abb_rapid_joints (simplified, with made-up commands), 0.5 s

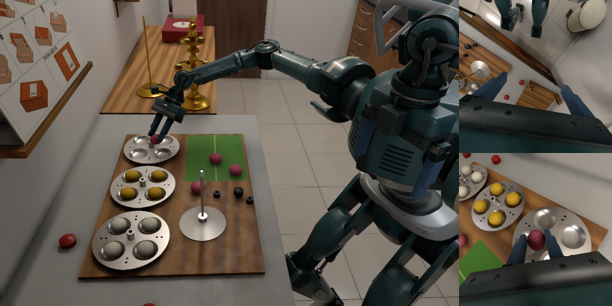R joints 96 84 -112 75 -50 44 -54, 507 -550 79, 61 29 -74, 41 -91 -1, 35. L joints 154 42 -110 108 141 -101 63, 309 170 391, 0 0 -100, 0 100 0, 110. Torso joints 318. Base. Camera 740 453 729, -37 -72 -58, -90 44 3
T_ROB_R: MoveAbsJ [96.1,84.5,-112.2,74.6,-50.2,43.6,-54.0], v10, fine, tool0;
T_ROB_R: g_MoveTo 35.4;
T_ROB_L: MoveAbsJ [153.7,42.2,-109.7,108.2,140.8,-101.0,62.7], v10, fine, tool0;
T_ROB_L: g_MoveTo 110.0;
Set_torso [317.7];
Set_base [0.0,0.0,0.0];

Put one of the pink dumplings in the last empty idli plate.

T_ROB_R: MoveAbsJ [89.8,73.1,-116.2,50.7,-31.9,42.9,-64.5], v200, fine, tool0;
T_ROB_R: g_MoveTo 34.3;
T_ROB_L: MoveAbsJ [153.8,42.2,-109.7,108.1,140.9,-101.0,62.6], v10, fine, tool0;
Set_base [-0.1,0.0,0.0];
